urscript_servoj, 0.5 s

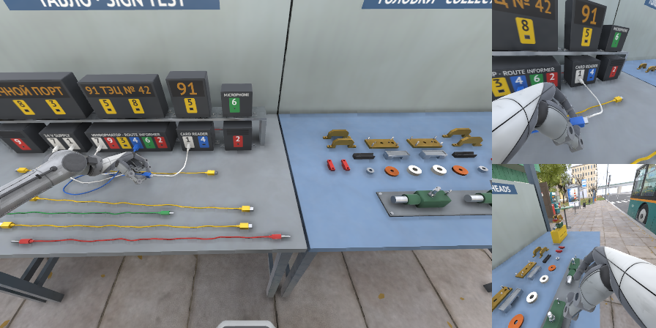R joints -24 64 23 132 22 -85 123, 446 -638 1047, 64 0 -77, 0 -100 0, 14, tips 16 29 122, 18 73 123, 7 47 80, -11 43 71. L joints 22 68 -31 100 97 -39 19, 615 357 877, -9 -63 -77, -99 14 1, 5, tips 17 -34 122, 20 -62 124, 7 -49 67, -11 -47 59. Torso joints 735. Base. Head 0 46. Camera 133 0 1435, 69 0 -72, 0 -100 0
servoj([-0.4118, 1.1126, 0.3992, 2.3106, 0.3917, -1.4914, 2.1454]) # right
rq_move(219) # right
set_thumb([0.016, 0.029, 0.122]) # right
set_index([0.018, 0.073, 0.123]) # right
set_middle([0.007, 0.047, 0.080]) # right
set_ring([-0.011, 0.043, 0.071]) # right
servoj([0.3759, 1.1924, -0.5351, 1.7508, 1.6849, -0.6742, 0.3243]) # left
rq_move(242) # left
set_thumb([0.017, -0.034, 0.122]) # left
set_index([0.020, -0.062, 0.124]) # left
set_middle([0.007, -0.049, 0.067]) # left
set_ring([-0.011, -0.047, 0.059]) # left
set_torso([0.735])
set_base([0.000, 0.000, 0.0000])
set_head([-0.0010, 0.8009])

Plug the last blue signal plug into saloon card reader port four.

servoj([-0.4106, 1.1123, 0.3967, 2.3082, 0.3906, -1.4897, 2.1455]) # right
rq_move(220) # right
set_ring([-0.011, 0.044, 0.071]) # right
servoj([0.2551, 0.9094, -0.4641, 1.9740, 0.5471, -0.8793, 1.4288]) # left
rq_move(255) # left
set_thumb([0.019, -0.054, 0.115]) # left
set_index([0.023, -0.042, 0.112]) # left
set_middle([0.007, -0.048, 0.068]) # left
set_ring([-0.011, -0.047, 0.060]) # left
